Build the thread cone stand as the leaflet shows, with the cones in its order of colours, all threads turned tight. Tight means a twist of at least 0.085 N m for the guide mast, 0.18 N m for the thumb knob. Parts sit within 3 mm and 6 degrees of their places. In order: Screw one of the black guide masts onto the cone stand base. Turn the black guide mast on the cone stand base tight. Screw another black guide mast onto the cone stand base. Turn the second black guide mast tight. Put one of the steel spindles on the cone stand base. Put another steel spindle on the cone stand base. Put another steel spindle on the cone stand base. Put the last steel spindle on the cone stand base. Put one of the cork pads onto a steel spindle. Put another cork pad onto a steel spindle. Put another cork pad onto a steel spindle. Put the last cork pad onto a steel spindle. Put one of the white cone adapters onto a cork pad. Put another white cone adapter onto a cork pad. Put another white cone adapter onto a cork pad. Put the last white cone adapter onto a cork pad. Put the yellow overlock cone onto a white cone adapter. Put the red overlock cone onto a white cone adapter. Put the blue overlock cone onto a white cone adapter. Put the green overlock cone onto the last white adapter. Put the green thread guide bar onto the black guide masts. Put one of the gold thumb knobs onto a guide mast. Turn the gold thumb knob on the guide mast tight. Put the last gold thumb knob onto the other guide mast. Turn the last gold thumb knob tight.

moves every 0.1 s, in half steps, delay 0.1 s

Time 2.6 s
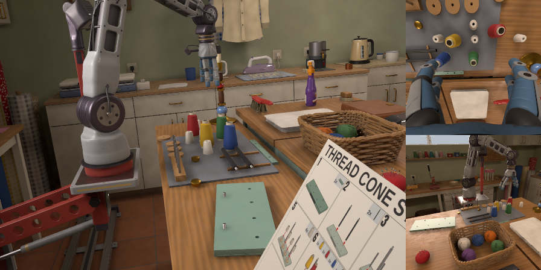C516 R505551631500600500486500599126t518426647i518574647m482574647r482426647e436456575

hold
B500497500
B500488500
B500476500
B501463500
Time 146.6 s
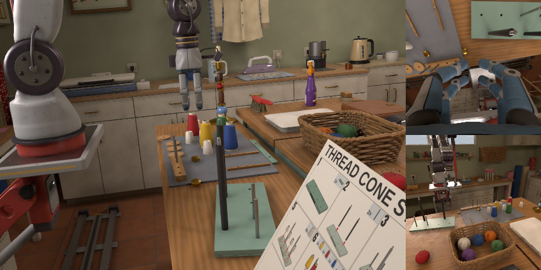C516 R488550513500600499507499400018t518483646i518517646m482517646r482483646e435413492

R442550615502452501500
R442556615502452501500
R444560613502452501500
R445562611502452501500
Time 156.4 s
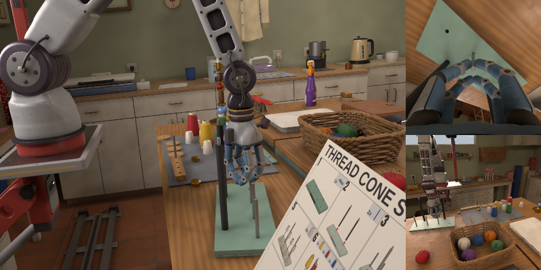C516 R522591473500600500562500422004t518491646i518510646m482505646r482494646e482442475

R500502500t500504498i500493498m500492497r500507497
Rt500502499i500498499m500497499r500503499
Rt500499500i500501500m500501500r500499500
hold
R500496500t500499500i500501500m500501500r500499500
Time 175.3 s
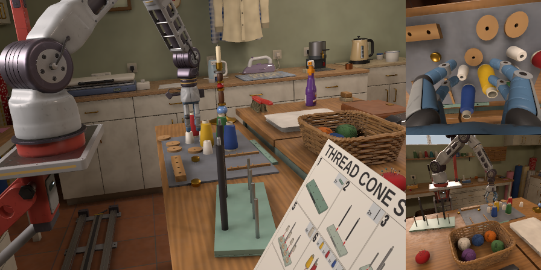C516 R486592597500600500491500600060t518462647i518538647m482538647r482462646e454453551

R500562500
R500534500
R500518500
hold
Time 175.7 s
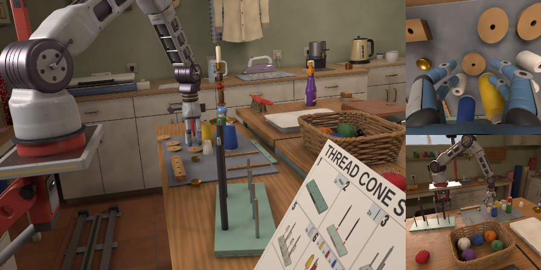C516 R486601597500600500491500600060t518462647i518538647m482538647r482462646e456460554

hold
hold
R500506500
R500516500
R500532500
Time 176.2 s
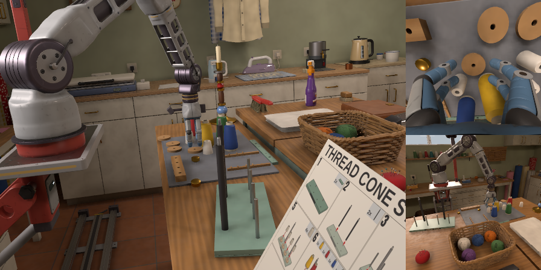C516 R486602598500600500491500600060t518462647i518538647m482538647r482462646e456461555

R500542500
R500536500
R500520500
R500506502
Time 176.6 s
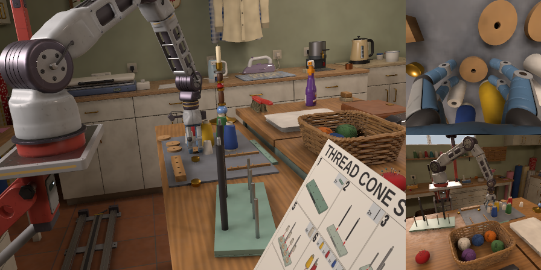C516 R486609597500600500491500600060t518462647i518538647m482538647r482462646e458466557

hold
hold
Rt500504500i500497500m500497500r500504500
Rt500505500i500495500m500495500r500505500
Rt500505500
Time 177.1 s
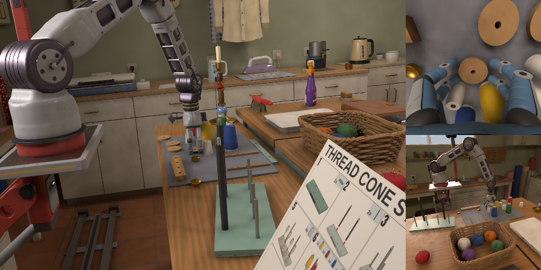C516 R486609598500600500491500600055t518465647i518536647m482536647r482464646e458466557

Rt500505500i500495500m500495500r500505500
Rt500505500i500495500m500495500r500505500
Rt500505500i500495500m500495500r500505500
Rt500505500i500495500m500495500r500505500
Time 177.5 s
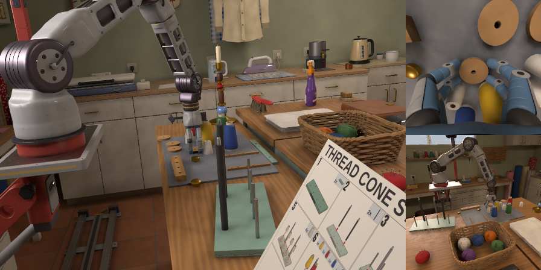C516 R486609598500600500491500600045t518471647i518532647m482531647r482469647e458466557

Rt500501500i500495500m500499500r500505500
Rt500502500i500499500m500498500r500501500
Rt500505499i500493499m500493499r500506499
Rt500509497i500489497m500488497r500510497
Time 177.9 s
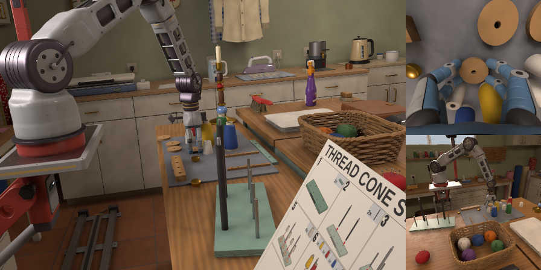C516 R486609598500600500491500600043t518472647i518531647m482531647r482470647e458466557

Ri500488497
Rt500507498r500509498
R500496498
R500480500i500490498
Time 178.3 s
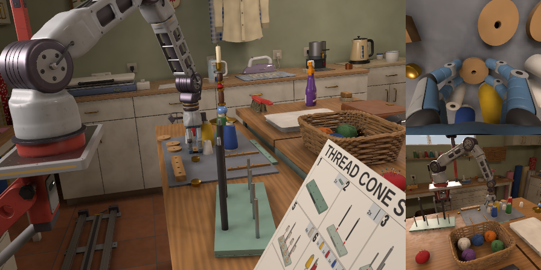C516 R486609598500600500491500600041t518473646i518530646m482530646r482471646e458465557

R500454500
R500422502
R500394500
R501376498
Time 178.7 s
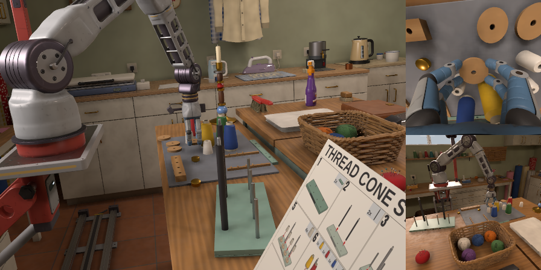C516 R486592598500600500491500600041t518473646i518530646m482530646r482471646e455455552

R501368496
R503372487
R505378478
R511394462
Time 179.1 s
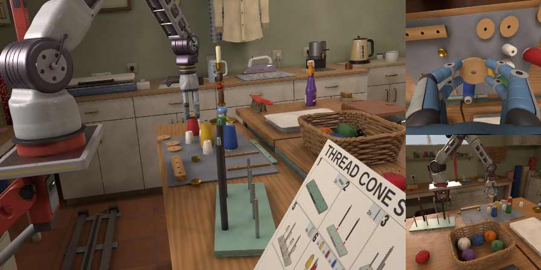C516 R486569595500600500491500600041t518473646i518530646m482530646r482471646e448439541

R515410447500498500500
R521428427500496500500
R524444407
R530458391498496500500
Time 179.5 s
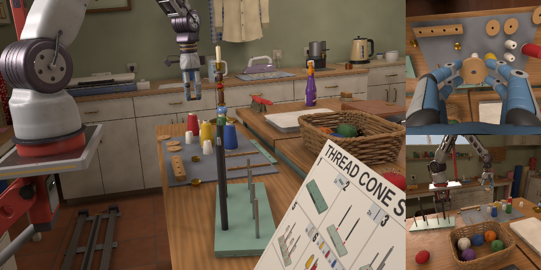C516 R490554582500600501489499599041t518473646i518530646m482530646r482471646e445428527

R536470380498494500500
R536476373498494500500
R537480369498494499500
R537480367
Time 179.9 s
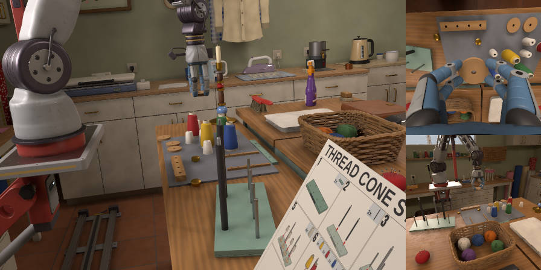C516 R497548557500600500485500599041t518473646i518530646m482530646r482471646e444421512

R537480367498496500500
R537480367500494500500
R537480367500494500500
R536480365498494499500
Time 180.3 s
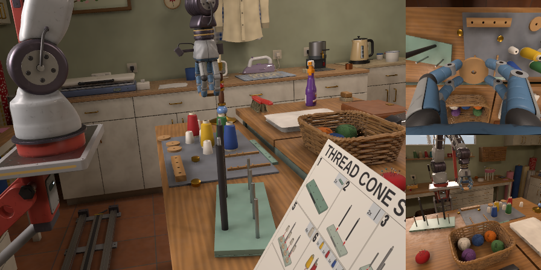C516 R505544530500600501481499598041t518473646i518530646m482530646r482471646e443417498

R537482367
R537488369498494500500
R536494371498494500500
R536504371498494500500
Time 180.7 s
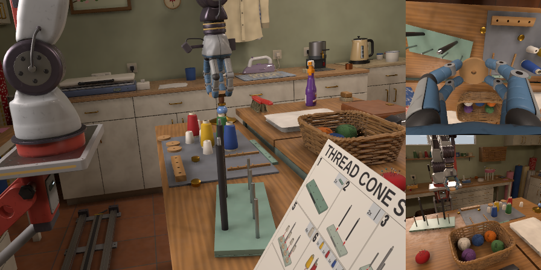C516 R512542503500600501477499597041t518473646i518530646m482530646r482471646e444415488

R534514374498496499500
R535528378498496500500
R534542382498494500500
R533556386498494500500
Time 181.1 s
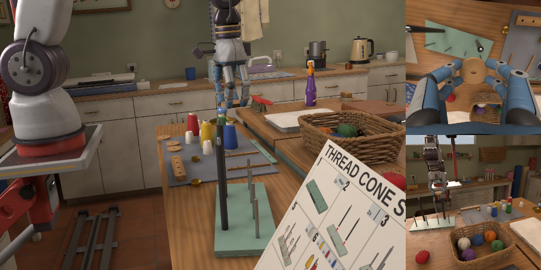C516 R519546479499600501474499597041t518473646i518530646m482530646r482471646e451418479

R532566389498494499500
R530574389
R531580391500496498500
R529582394500494498500
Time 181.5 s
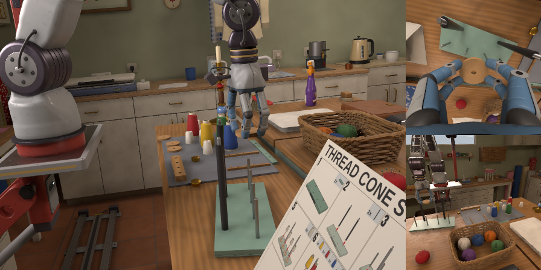C516 R525561456500600501471499596041t518473646i518530646m482530646r482471646e464427467

R528580398498494500500
R524574414498496500500
R519564437
R509546463500498498500
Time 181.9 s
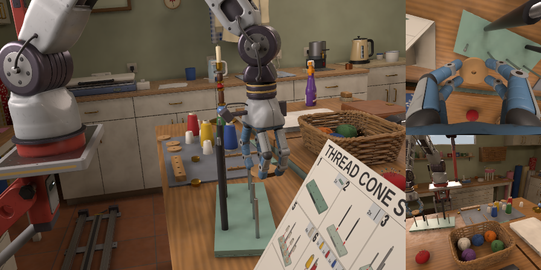C516 R530576439500600501468499595041t518473646i518530646m482530646r482471646e475438456

R504528484
R501512496
hold
hold
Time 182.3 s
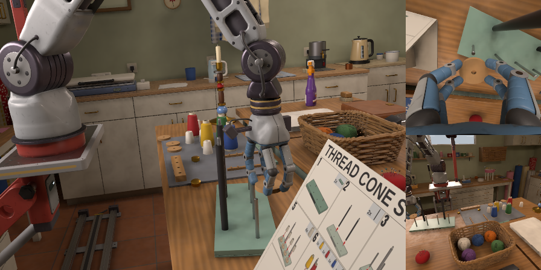C516 R531580437500600500467500594041t518473646i518530646m482530646r482471646e477441454

hold
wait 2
R495500497
R488502495
R473504490
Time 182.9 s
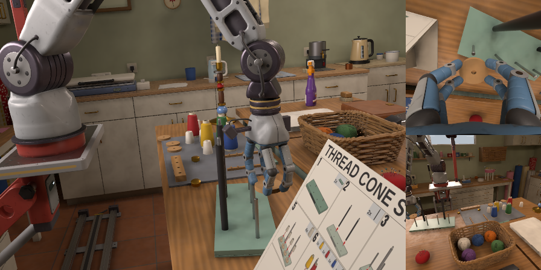C516 R530580436500600500467500594041t518473646i518530646m482530646r482471646e477440454

R464506488
R468510489
R478514493
R489518497
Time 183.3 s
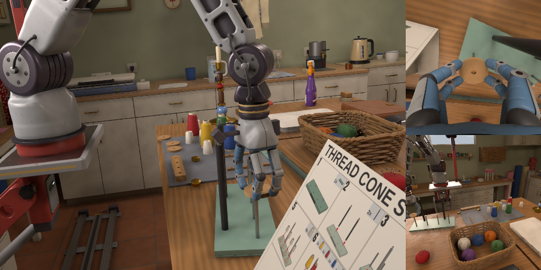C516 R524582434500600500467500594041t518473646i518530646m482530646r482471646e475440452

R496522499
R500538500
R502556500
R500574498
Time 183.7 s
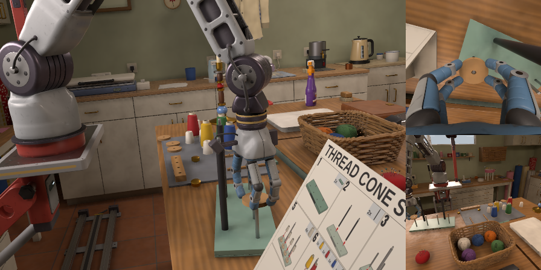C516 R523591434500600500467500594041t518473646i518530646m482530646r482471646e479444450

R500582500
R500576500
R502562500
R500538500
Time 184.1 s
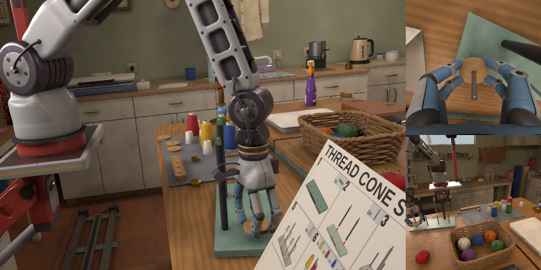C516 R523605434500600500467500594041t518473646i518530646m482530646r482471646e487455447

R500520500
hold
R500502500
hold
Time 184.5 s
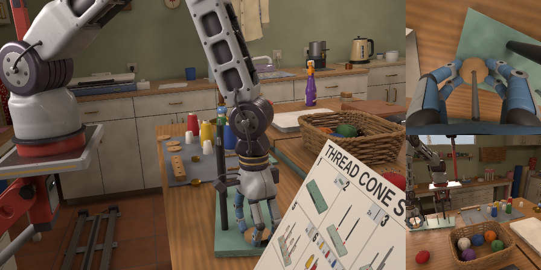C516 R523606434500600500467500594041t518473646i518530646m482530646r482471646e488457447

hold
Rt500504499i500495499m500495499r500505499
R500502500t500501500i500499500m500499500r500501500
Rt500499500i500501500m500501500r500499500
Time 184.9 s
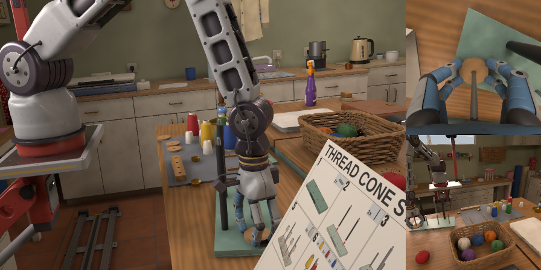C516 R523607434500600500467500594043t518472647i518531646m482531647r482470646e488457447

hold
Rt500499500i500501500m500501500r500499500
Rt500499500i500502500m500501500r500499500
R500498500t500495500i500506500m500505500r500495500
R500490500t500491500i500510500m500509500r500492500
R500468500t500493500i500507500r500494500
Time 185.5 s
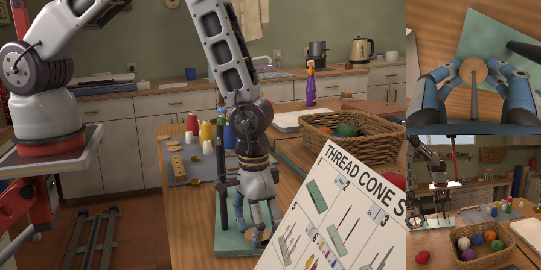C516 R523606434500600500467500594054t518466647i518536646m482536647r482465646e488457447

R500442500i500502500m500503500
R500412500
R500388500m500499500
R500372500m500499500
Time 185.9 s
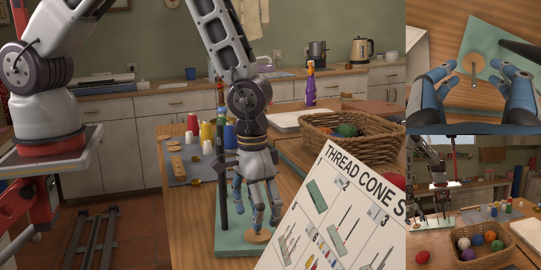C516 R523590434500600500467500594060t518462647i518539646m482539647r482462646e479445450

R500368500
R500366502
R501368504
R500378510500502500500
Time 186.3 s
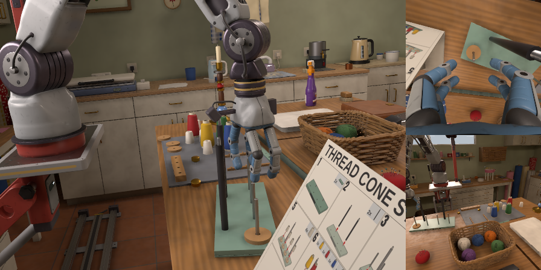C516 R523563434501600500467500594060t518462647i518538646m482539647r482462646e464429456

R500392518500504502500
R501410535500508502500
R502432549500512500500
R502458572500516500500
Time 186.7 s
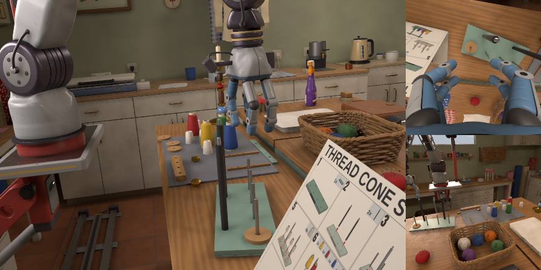C516 R524543442501600500473500596060t518462647i518538646m482539647r482462646e454421463

R503482588500520500500
R504504606500524502500
R504520614500526500500
R504532625502528500500
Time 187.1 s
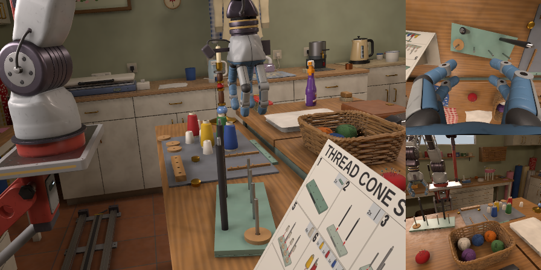C516 R524543461500600499488501599060t518462647i518538646m482539647r482462646e453419472

R503536629502528500500
R504538631502528500500
R502538630502528500500
R497540629502530500500
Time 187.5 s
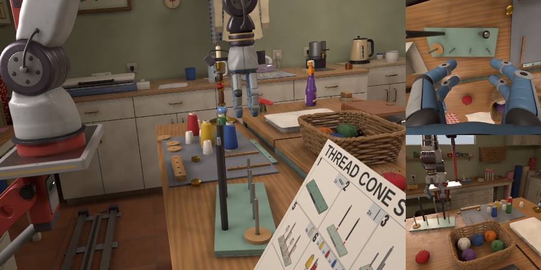C516 R525552490500600499510501600060t518462647i518538646m482539647r482462646e457422482

R493540628502530500500
R486540625502530500500
R477540621502530500500
R466542620502530500500
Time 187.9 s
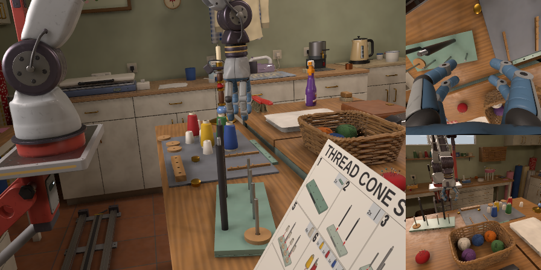C516 R522559512500600499528501596060t518462647i518538646m482539647r482462646e461425495

R457542616502528500500
R448544612502528500500
R441544612502530500500
R435544611502530501500
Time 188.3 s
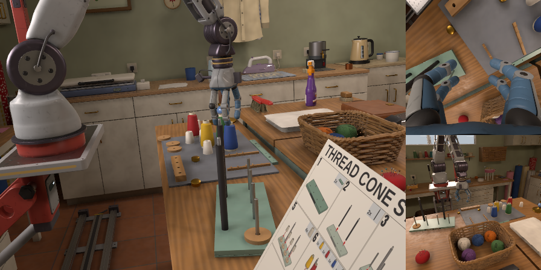C516 R510569538501600499549500587060t518462647i518538646m482539647r482462646e461429509

R433544610502530501500
R432544608500530500500
R430546608500530500500
R430546608502528500500
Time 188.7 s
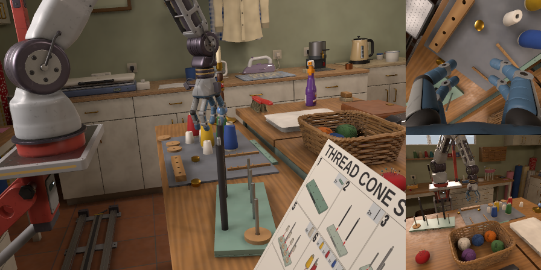C516 R498577557500600499564501577060t518462647i518538646m482539647r482462646e459434525

R430544608502528501500
R430544608502530501500
R430546608502530501500
R430544606502530500500
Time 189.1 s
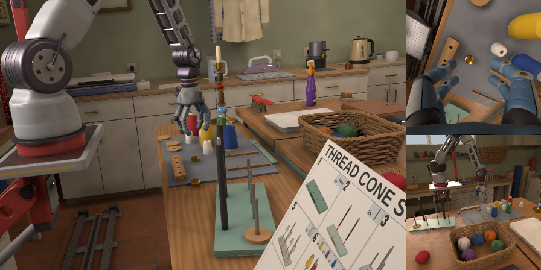C516 R484586578500600499578500562060t518462647i518538646m482539647r482462646e453442540

R432544606502528500500
R433544603502528500500
R437546596502526501500
R453542574500520502500
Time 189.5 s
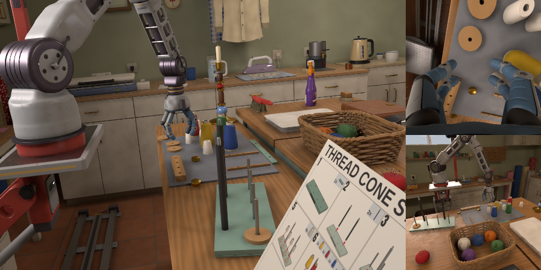C516 R470595599500600500589500546060t518462647i518538646m482539647r482462646e446452555

R469538549500514500500
R485526524
R494516508502502500500
R500506500
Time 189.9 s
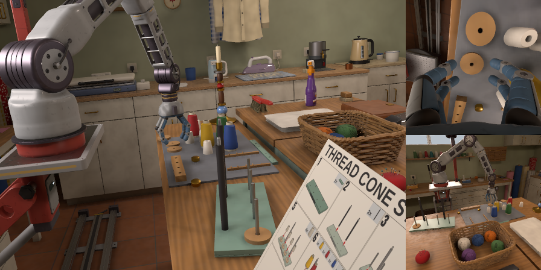C516 R466601606500600499592500540060t518462647i518538646m482539647r482462646e444458560

hold
hold
R498506499
R496516499
R496534499
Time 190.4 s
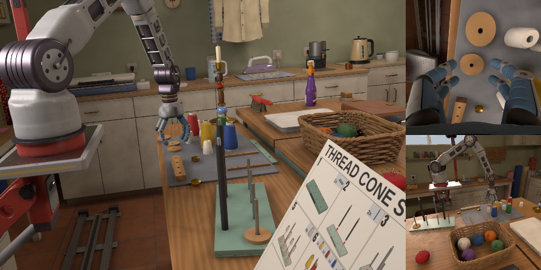C516 R466602605500600500592500540060t518462647i518538646m482539647r482462646e444459561

R496544501
R498536499
R498520500
hold
